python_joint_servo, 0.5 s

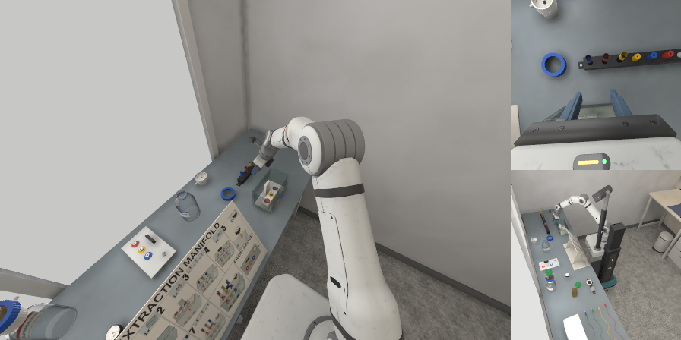R joints -44 44 85 24 39 -64, 504 509 139, 0 35 -94, 100 2 1, 52. Torso joints 523. Base. Head 33 46. Camera -8 193 755, 58 37 -72, 54 -84 0
arm.servo_j([-0.771, 0.776, 1.477, 0.418, 0.675, -1.120])
arm.gripper.move(0.052)
torso.move(0.523)
base.move(0.000, 0.000, 0.000)
head.move(0.567, 0.804)

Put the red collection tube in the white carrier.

arm.servo_j([-0.828, 0.979, 1.109, 0.361, 0.799, -0.982])
arm.gripper.move(0.028)
base.move(0.000, 0.000, -0.001)
